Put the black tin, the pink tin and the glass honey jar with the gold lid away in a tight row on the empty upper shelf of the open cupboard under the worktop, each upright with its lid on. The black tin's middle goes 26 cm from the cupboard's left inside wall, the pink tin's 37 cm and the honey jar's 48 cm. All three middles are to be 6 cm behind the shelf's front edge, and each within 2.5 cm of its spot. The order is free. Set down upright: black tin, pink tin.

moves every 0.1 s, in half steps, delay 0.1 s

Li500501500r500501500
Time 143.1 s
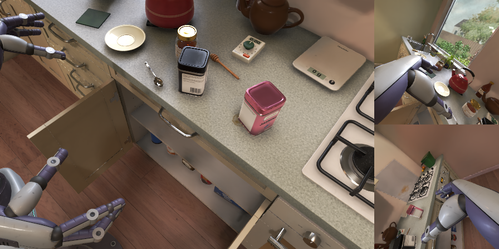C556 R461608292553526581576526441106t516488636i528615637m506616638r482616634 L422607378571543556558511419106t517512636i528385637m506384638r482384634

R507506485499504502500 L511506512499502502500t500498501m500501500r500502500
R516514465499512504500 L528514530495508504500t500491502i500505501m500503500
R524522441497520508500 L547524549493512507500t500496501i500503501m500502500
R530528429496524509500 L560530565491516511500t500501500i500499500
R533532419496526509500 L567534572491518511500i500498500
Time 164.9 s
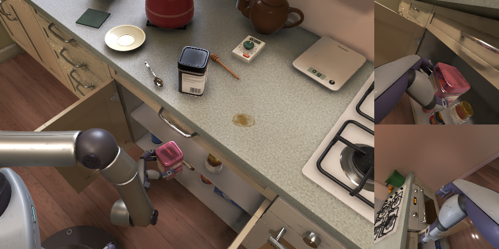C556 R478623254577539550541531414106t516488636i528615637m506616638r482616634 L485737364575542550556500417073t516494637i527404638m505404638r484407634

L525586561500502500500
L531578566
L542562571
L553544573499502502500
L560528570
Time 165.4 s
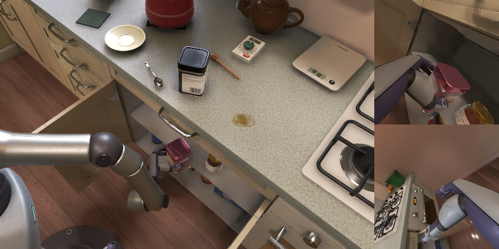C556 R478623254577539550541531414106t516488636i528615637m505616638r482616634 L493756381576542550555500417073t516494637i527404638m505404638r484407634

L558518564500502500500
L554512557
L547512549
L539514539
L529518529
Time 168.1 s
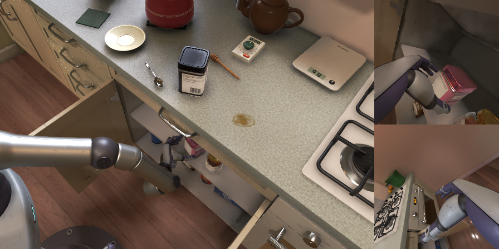C556 R478623254577540550540531414106t516488636i528615637m506616638r482616634 L500764393576542549554500416093t516503637i528394638m506394638r483394634

L440488461
L448490466
L460492474
L478496486
hold
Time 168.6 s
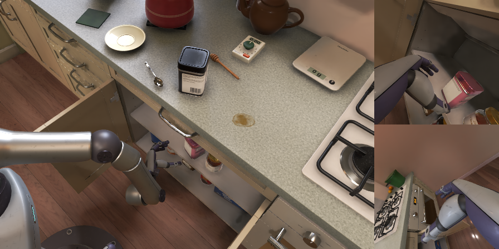C556 R478623254577540550541531414106t516488636i528615637m506616638r482616634 L488761385576542549554500416093t516503637i528394638m506394638r483394634

hold
L492476497499502502500t500503500i500497500m500497500r500497500
L483450494498504503500t500507500i500495501m500492500r499492500
L476426489499506504500
L470410488498508506500i500496500
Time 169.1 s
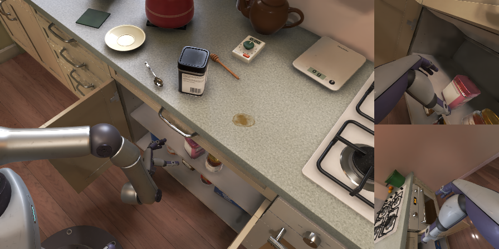C556 R478623254577540550541531414106t516488636i528615637m505616638r482616634 L484752384577544546551501414104t516509636i528390639m505387638r483387634

L468402487498508506500t500501500
L467398485498508506500
L464400486498510506500
L464400489499510504500
L465398487499510504500
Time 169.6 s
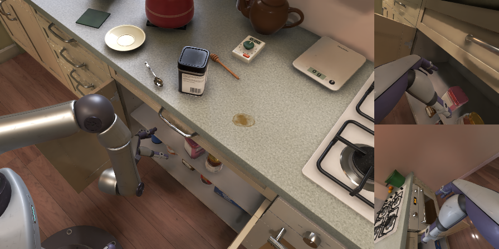C556 R478623254577540550541531414106t516488636i528615637m506616638r482616634 L476728380578549539544501410106t516511636i528387638m506386638r483386634

L465398487499510504500
L464400489498512503500
L465400492498512503500
L467400493501512503500
L467400495501512503500
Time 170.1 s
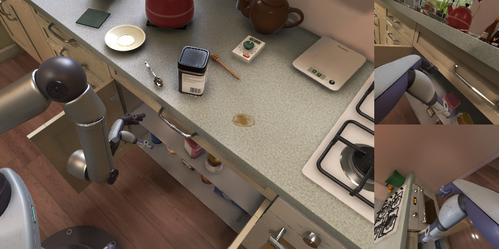C556 R478623254577540551541531414106t516488636i528615637m505616638r482616634 L466697376580553529533502406106t516510636i528387638m505386638r483386634

L468398498499514502500
L470396502500516500500
L475398510500518500500
L479398517499520497500
L486398529499522497500
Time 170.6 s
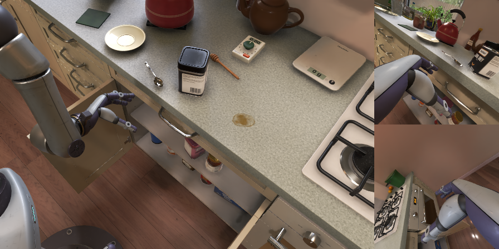C556 R478623254577539551541531414106t516488636i528615637m506616638r482616634 L458670377583553515518501402106t516510636i528387638m505386638r483386634

L495404540501522496500
L508412553501524496500
L522420565501528496500
L536428573501528496500
L545440574499526497500
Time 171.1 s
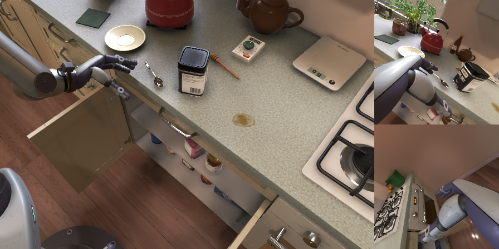C556 R478623254577539551541531414106t516488636i528615637m505616638r482616634 L461648390586550497496501400106t516510636i528387638m505386638r483386634

L558456569498524499500
L564472559499520502500
L561488538499512502500
L550500518498506499500
L530506505
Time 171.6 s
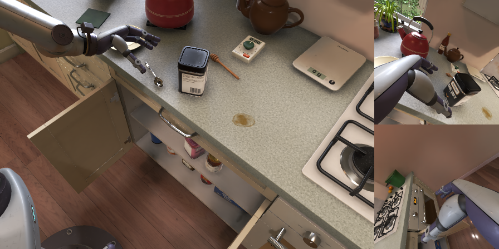C556 R478623254577539551541531414106t516488636i528615637m505616638r482616634 L475639403584551481478500402106t516510636i528387638m505386638r483386634

L512502500
hold
hold
L527510496t500498501i500502500m500503500r500502500
L556520491t500495501i500504500m500505500r500505500
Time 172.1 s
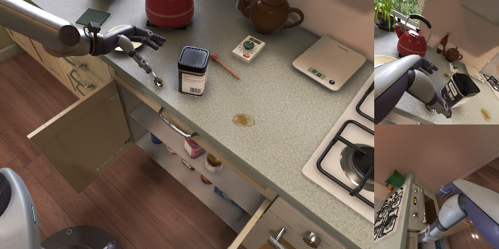C556 R478623254577539550541531414106t516488636i528615637m505616638r482616634 L480640403584550480478500403106t516510636i528388638m506387638r483386634

L574528486i500504500m500505500
L575528484t500495500i500504500m500505500r500504500
L569526485i500504500m500505500r500505500
L556520487t500497500i500504500
L543516490t500498500i500502500m500501500r500503500
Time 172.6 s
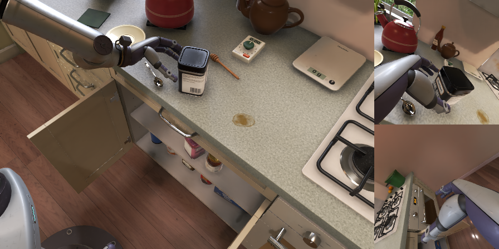C556 R478623254577540550540531414106t516488636i528615637m506616638r482616634 L498647399584550480478499403091t517503637i527395638m506395638r483394634

L532512492t500489501i500506501m500503500
L517506496t500498500i500501500m500501500
L506502499t500493500i500504500m500503500
Lt500505499i500497499m500499500
hold
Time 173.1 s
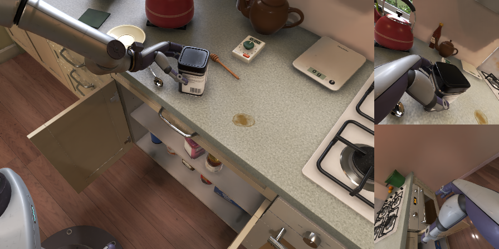C556 R478623254577540550540531414106t516488636i528615637m506616638r482616634 L503649398584550480478500403081t517496637i527399638m505397638r483395634

hold
Lt500498500i500503500m500503500r500502500
Lt500495500i499506500m500505500r500505500
Lm500505500
Lt500495500i499505500m500505500r500505500
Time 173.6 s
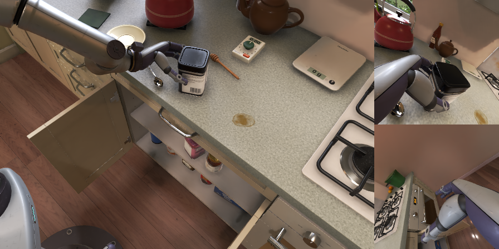C556 R478623254577540550540531414106t516488636i528615637m505616638r482616634 L503649398584550480478500403080t517497637i527401638m505400638r484398634

Lt500495500i499506500m500505500r500505500
Lt500501500i500501500m500505500r500505500
Lt500495500i500503500m500501499r501506500
Lt501484500i499508500m500503499
Lt501473498i499514500m500506499
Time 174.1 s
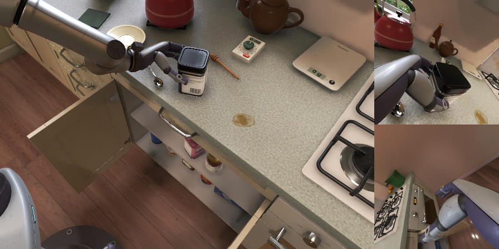C556 R478623254577540550540531414106t516488636i528615637m506616638r482616634 L503649398584550480478500403076t517496637i527404638m505403638r484406634

Lt501472498i499515500m500508500r500504500
Lt501471497i499517499m500510499
Li499518499
L500496500
L500482500
L500466500
L500454500
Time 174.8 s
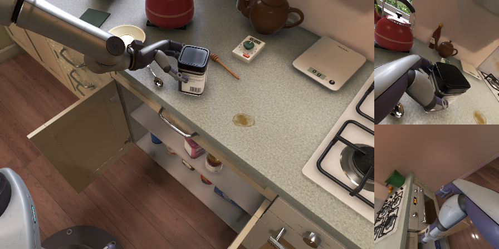C556 R478623254577540550541531414106t516488636i528615637m506616638r482616634 L503647398584550481478500403073t516493637i527404638m506404638r484406634

L500452500
L500468500
hold
hold
hold
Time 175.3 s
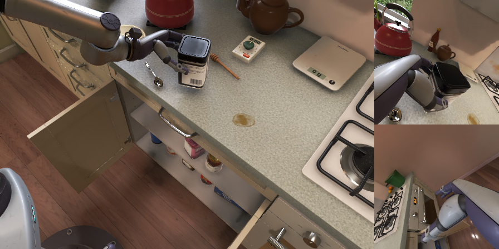C556 R478623254577540550540531414106t516488636i528615637m505616638r482616634 L503639398584550480478499403073t516493637i527404638m506404638r484406634

L479494481501496498500
L454492461501490498500
L433490445501484498500t503471497i499517499
L422496437500482500500
L414502430500482500500
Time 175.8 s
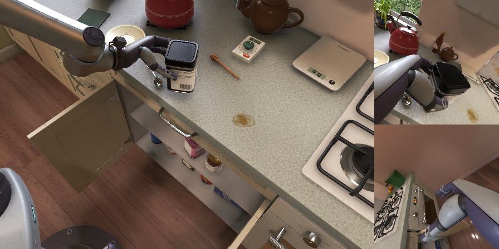C556 R478623254577540550540531414106t516488636i528615637m505616638r482616634 L490637388586549490488500401073t517493637i527404638m505404638r484406634

L413510432499482502500
L412520433499480502500
L415536440500478500500
L423558450500478500500
L435576465499476502500
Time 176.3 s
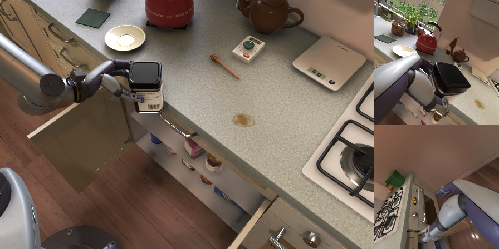C556 R478623254577540550540531414106t516488636i528615637m506616638r482616634 L467645372587549507507500400073t517493637i527404638m506404638r484406634

L448594481499476502500
L461604494500478500500
L472608503500478500500
L478608507499480502500
L484610513499482502500
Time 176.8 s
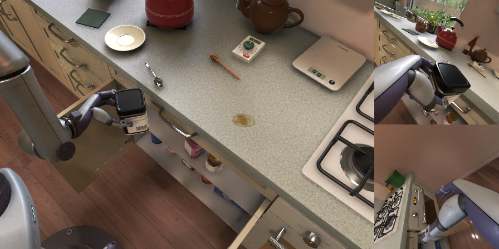C556 R478623254577540550540531414106t516488636i528615637m506616638r482616634 L457672371583550524527500404073t517493637i527404638m505404638r484406634

L489608517500482500500
L492608519500482500500
L496608521499484502500
L501608524499486502500
L505606525500488500500
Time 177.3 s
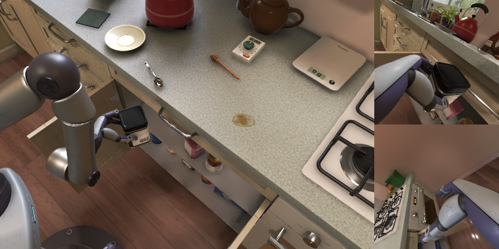C556 R478623254577540550540531414106t516488636i528615637m506616638r482616634 L455699377579550535540500408073t517493637i527404638m505404638r484406634

L510606525500488500500
L513602528500488500500
L519602529499490502500
L523602531499490502500
L528600535500490500500
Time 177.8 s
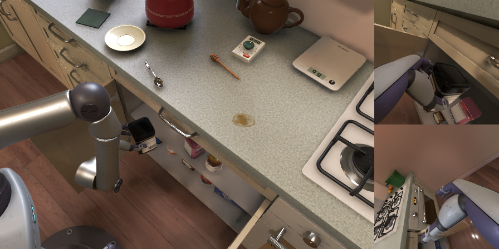C556 R478623254577539550541531414106t516488636i528615637m505616638r482616634 L459730386575550544551500414073t517493637i527404638m505404638r484406634

L531594537500492500500
L537592543499492502500
L544584550499494502500
L553566558500496500500
L558548564
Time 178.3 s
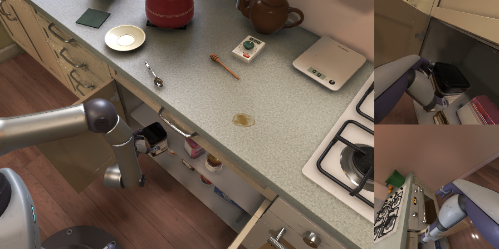C556 R478623254577539550541531414106t516488636i528615637m506616638r482616634 L469753397571550549557501418073t517493637i527404638m506404638r484406634

L562532566
L558518564
L553512558
L545512548
L537516538
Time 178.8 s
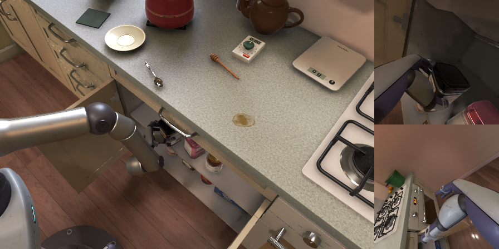C556 R478623254577539550541531414106t516488636i528615637m506616638r482616634 L484760414571550550557500418073t517493637i527404638m505404638r484406634

L528518530
L516520515
L507518504
L500512500
Lt500472497i499517499m500509499
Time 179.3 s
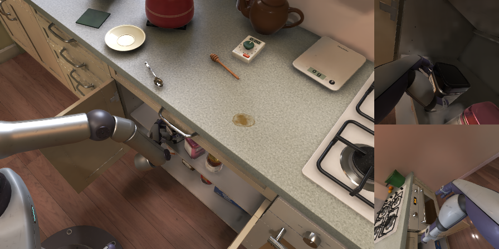C556 R478623254577539550541531414106t516488636i528615637m505616638r482616634 L489765420571550550557501418073t518493637i527404638m505404638r484407634

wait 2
L498508499
L499512497
L499512497
L499512497497500501500
hold
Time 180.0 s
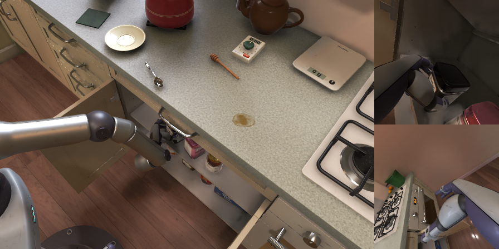C556 R478623254577539550541531414106t516488636i528615637m506616638r482616634 L489765420571549550557501418073t518493637i527404638m506404638r484407634

hold
Lt498478499i499513500m500507500
Lt499493500i500504500m500502500r500501500
Lt500501500i500499500m500499500r500499500
Lt500501500i500499500m500499500r500498500
Lt499501500i500498500m500498500r500498500
Lt499502500i500498500m500497500r500497500
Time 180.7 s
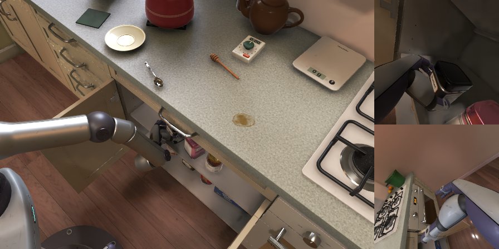C556 R478623254577540550540531414106t516488636i528615637m506616638r482616634 L489767419571550550557500418078t519496637i527402638m505402638r484405634

Lt499506500i500495500m500495500r499493500
Lt499508500i501493500m500492500r499489500
Lt499506500m500494500
Lt499502500
L497498498
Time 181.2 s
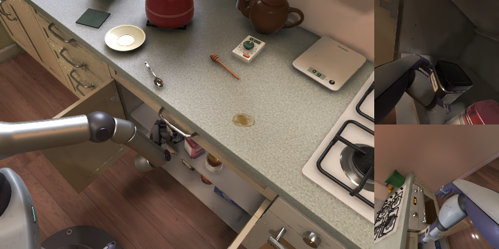C556 R478623254577540550540531414106t516488636i528615637m505616638r482616634 L489767419571550549557500418093t517504637i527394638m505394638r483394634

L478496486
L457494470
L436490456
L422488447
L417488444
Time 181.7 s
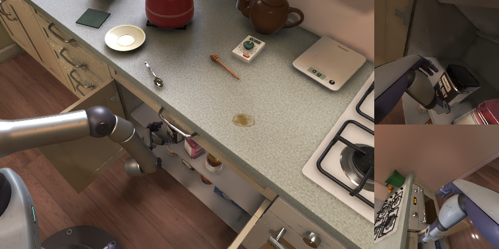C556 R478623254577540550541531414106t516488636i528615637m505616638r482616634 L476765410571550549557500418093t517504637i528394638m505394638r483393634

L422488444
L432490451
L449492465
L471496481
L490500493
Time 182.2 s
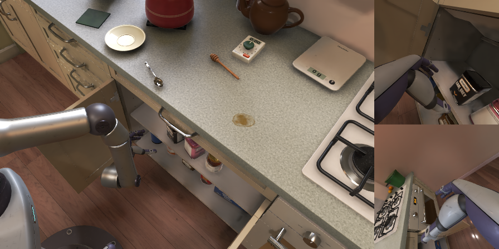C556 R478623254577540550540531414106t516488636i528615637m505616638r482616634 L460762400571550549557500418093t517504637i528394638m506394638r483393634

hold
hold
hold
hold
hold
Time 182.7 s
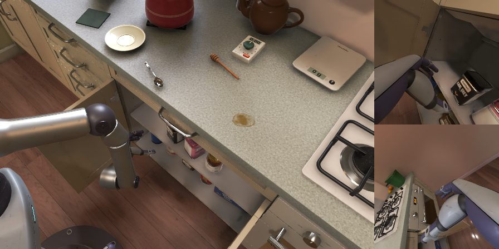C556 R478623254577540550541531414106t516488636i528615637m505616638r482616634 L460762399571550549557500418093t517504637i528394638m506394638r483393634

hold
hold
hold
hold
hold
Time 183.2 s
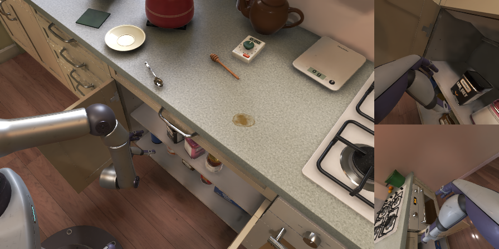C556 R478623254577540550541531414106t516488636i528615637m506616638r482616634 L460762399571550549557500418093t517504637i528394638m506394638r483393634

done
